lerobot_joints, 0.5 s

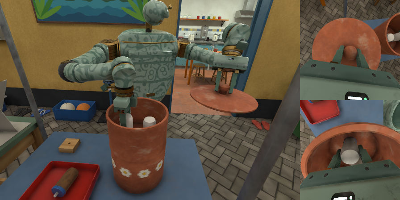R joints 84 40 -71 94 124 -126 -150, 523 -216 281, -1 0 -100, -91 42 0, 51. L joints 86 29 -49 86 109 -115 -135, 613 140 424, 37 -32 -87, -65 -76 0, 37. Torso joints 316. Base. Camera 1029 -272 628, -86 26 -44, 28 96 2
{"right_j1.pos": 84.3, "right_j2.pos": 39.5, "right_j3.pos": -71.3, "right_j4.pos": 93.5, "right_j5.pos": 124.3, "right_j6.pos": -125.6, "right_j7.pos": -149.9, "right_grip.pos": 46, "left_j1.pos": 85.9, "left_j2.pos": 29.0, "left_j3.pos": -49.4, "left_j4.pos": 86.3, "left_j5.pos": 108.9, "left_j6.pos": -114.8, "left_j7.pos": -135.1, "left_grip.pos": 34, "t1.pos": 315.5, "forward.pos": 0.0, "left.pos": 0.0, "turn_left.pos": 0.0}

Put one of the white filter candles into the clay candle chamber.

{"right_j1.pos": 83.0, "right_j2.pos": 39.7, "right_j3.pos": -71.0, "right_j4.pos": 93.7, "right_j5.pos": 122.9, "right_j6.pos": -124.8, "right_j7.pos": -150.5, "right_grip.pos": 37, "left_j1.pos": 86.1, "left_j2.pos": 29.1, "left_j3.pos": -49.4, "left_j4.pos": 86.4, "left_j5.pos": 109.0, "left_j6.pos": -114.9, "left_j7.pos": -135.0, "left_grip.pos": 25, "t1.pos": 315.7, "forward.pos": 0.0, "left.pos": 0.0, "turn_left.pos": 0.0}
